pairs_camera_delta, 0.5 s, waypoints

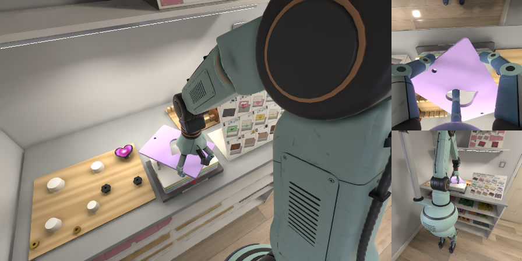R -15 110 645, -1 70 72, -100 -5 4, 92, tips 0 -52 147, 49 25 147, -49 26 147. Base. Head -27 46. Camera 1561, 0 -69 -72

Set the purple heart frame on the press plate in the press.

position x=+26 y=-34 z=+31 rotation rx=+0.8 ry=-21.7 rz=-22.8 grip=-14 thumb thumb_x=+0 thumb_y=+24 thumb_z=-4 index index_x=-39 index_y=-17 index_z=-10 middle middle_x=+40 middle_y=-20 middle_z=-10 | base forward=+0 left=+0 turn_left=+0.0 | head pan=+0.0 tilt=+0.1
